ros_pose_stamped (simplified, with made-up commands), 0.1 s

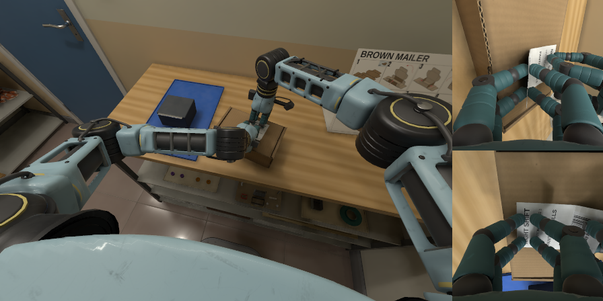R 570 1 949, 2 0 -100, -97 23 -2, 5, tips 19 -10 131, 19 11 131, -19 10 131, -19 -10 131. L 491 23 954, 69 -16 -71, 69 -16 71, 0, tips 19 8 129, 19 -5 128, -19 -6 128, -19 6 128. Base. Head 14 57. Camera 122 17 1426, 52 13 -84, 24 -97 0
right_pose: {position: {x: 0.5704, y: 0.0009, z: 0.9490}, orientation: {x: -0.619, y: 0.785, z: -0.008, w: 0.006}}
right_gripper: {position: 0.0046}
right_thumb: {thumb_x: 0.0187, thumb_y: -0.0103, thumb_z: 0.1310}
right_index: {index_x: 0.0186, index_y: 0.0106, index_z: 0.1309}
right_middle: {middle_x: -0.0186, middle_y: 0.0104, middle_z: 0.1311}
right_ring: {ring_x: -0.0186, ring_y: -0.0101, ring_z: 0.1310}
left_pose: {position: {x: 0.4915, y: 0.0234, z: 0.9542}, orientation: {x: 0.724, y: 0.574, z: 0.237, w: 0.302}}
left_gripper: {position: 0.0000}
left_thumb: {thumb_x: 0.0185, thumb_y: 0.0084, thumb_z: 0.1287}
left_index: {index_x: 0.0186, index_y: -0.0050, index_z: 0.1278}
left_middle: {middle_x: -0.0186, middle_y: -0.0063, middle_z: 0.1283}
left_ring: {ring_x: -0.0186, ring_y: 0.0063, ring_z: 0.1285}
base: {forward: 0.0000, left: 0.0000, turn_left: 0.000}
head: {pan: 0.240, tilt: 1.000}

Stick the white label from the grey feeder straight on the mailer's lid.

right_pose: {position: {x: 0.5706, y: 0.0003, z: 0.9386}, orientation: {x: -0.619, y: 0.785, z: -0.009, w: 0.008}}
right_gripper: {position: 0.0051}
right_thumb: {thumb_x: 0.0187, thumb_y: -0.0102, thumb_z: 0.1311}
right_index: {index_x: 0.0186, index_y: 0.0112, index_z: 0.1304}
right_middle: {middle_x: -0.0186, middle_y: 0.0103, middle_z: 0.1312}
right_ring: {ring_x: -0.0186, ring_y: -0.0102, ring_z: 0.1312}
left_pose: {position: {x: 0.4907, y: 0.0232, z: 0.9544}, orientation: {x: 0.724, y: 0.574, z: 0.237, w: 0.301}}
left_thumb: {thumb_x: 0.0185, thumb_y: 0.0058, thumb_z: 0.1277}
left_index: {index_x: 0.0186, index_y: -0.0018, index_z: 0.1266}
left_middle: {middle_x: -0.0186, middle_y: -0.0014, middle_z: 0.1259}
left_ring: {ring_x: -0.0186, ring_y: -0.0002, ring_z: 0.1256}
base: {forward: 0.0001, left: -0.0001, turn_left: 0.000}
